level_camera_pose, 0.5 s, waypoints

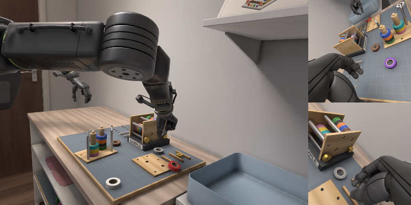R 39 264 727, -15 99 8, 50 0 86, 5, tips 13 31 105, 20 49 106, 5 49 105, -8 34 55, -18 32 50. L -358 211 1009, 0 100 0, -96 0 27, 53, tips 12 -6 104, 20 -72 105, 6 -72 105, -8 -34 56, -18 -33 50. Base. Camera 401, 1 20 98, 100 -6 0
R510566432485599508550500586005t500500500i500500500m500500500r500500500l500500500 L410553502500600500404500527053t500500500i500500500m500500500r500500500l500500500 B500500500

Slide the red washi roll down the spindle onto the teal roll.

R518571425470594515566509575053t500476500i500523500m500523500 L410553502500600500404500527052
